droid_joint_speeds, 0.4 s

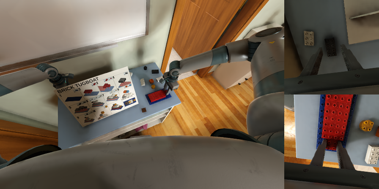R joints 86 39 -125 109 72 -56 -31, 517 -230 32, 0 1 -100, 96 29 0, 30. L joints 66 65 -92 96 77 -67 -39, 540 470 50, 0 -1 -100, -95 -30 0, 56. Torso joints 778. Base. Head -5 61. Camera 120 -4 725, 49 -4 -87, -9 -100 0

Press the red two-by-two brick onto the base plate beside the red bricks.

[-0.06, -0.04, -0.02, -0.08, -0.02, 0.05, -0.01, 1.00, 0.01, -0.01, 0.00, -0.01, 0.01, -0.01, -0.01, 0.56, -0.004, 0.000, 0.000, -0.002, 0.00, 0.00]
